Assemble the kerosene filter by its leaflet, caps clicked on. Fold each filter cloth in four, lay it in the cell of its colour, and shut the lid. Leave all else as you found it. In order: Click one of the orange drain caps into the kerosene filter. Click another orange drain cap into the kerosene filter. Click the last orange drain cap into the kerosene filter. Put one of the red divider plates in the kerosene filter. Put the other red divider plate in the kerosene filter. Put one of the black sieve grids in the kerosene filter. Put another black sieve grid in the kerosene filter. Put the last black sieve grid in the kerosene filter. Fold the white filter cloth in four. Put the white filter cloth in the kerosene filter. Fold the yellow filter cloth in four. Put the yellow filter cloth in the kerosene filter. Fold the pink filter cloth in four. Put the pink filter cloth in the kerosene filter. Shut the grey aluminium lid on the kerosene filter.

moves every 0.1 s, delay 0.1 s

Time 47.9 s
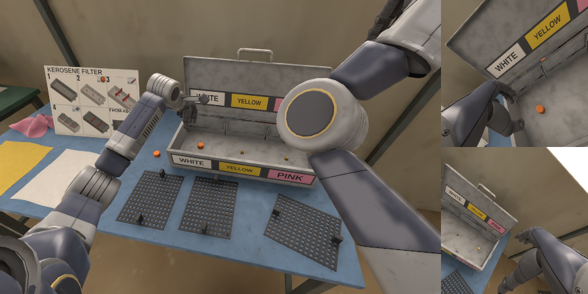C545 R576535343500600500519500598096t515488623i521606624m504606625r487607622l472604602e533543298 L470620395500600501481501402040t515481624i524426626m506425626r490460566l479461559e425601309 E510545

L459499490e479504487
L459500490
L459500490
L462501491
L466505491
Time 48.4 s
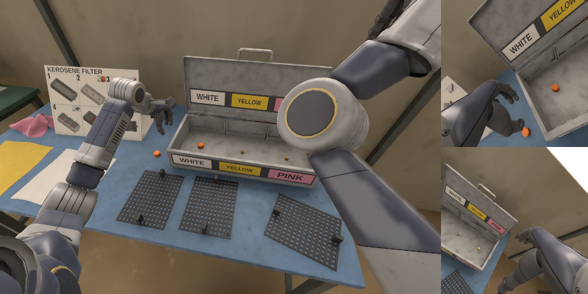C545 R576534343500600500519500598096t515488623i521606624m504606625r487607622l472604602e533543298 L447620391500600501481501402040t515481624i524426626m506425626r490460566l479461559e414604301 E510545

L474515493
L484524496
L493532498
L498536499e503513489
L501533499
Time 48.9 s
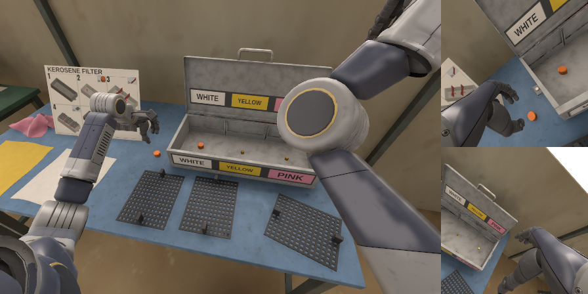C545 R576534343500600500519500598096t515488623i521606624m504606625r487607622l472604602e533543298 L435630389500600500481500402040t515481624i524426626m506425626r490460566l479461559e411610294 E510545

L501526498
L501517498
L500509499
L500504499
hold
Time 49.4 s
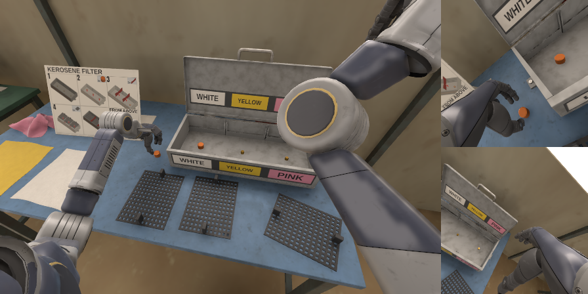C545 R576534343500600500519500598096t515488623i521606624m504606625r487607622l472604602e533543298 L435643389500600500481500402040t515481624i524426626m506425626r490460566l479461559e413615290 E510545

L501499499
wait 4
L501498499
hold
hold
hold
L501501499
L501504499
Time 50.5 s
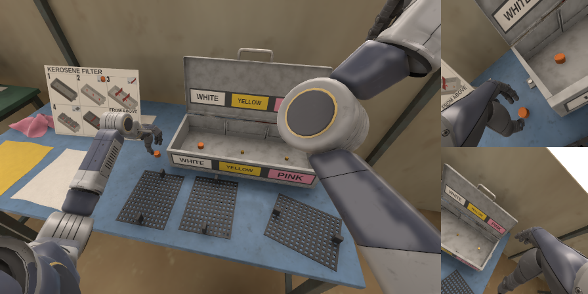C545 R576534343500600500519500598096t515488623i521606624m504606625r487607622l472604602e533543298 L435643389500600500481500402040t515481624i524426625m506425626r490460566l479461559e413615290 E510545

L501509499
L500512500
L500514500
L501514499
L501510499500501500500
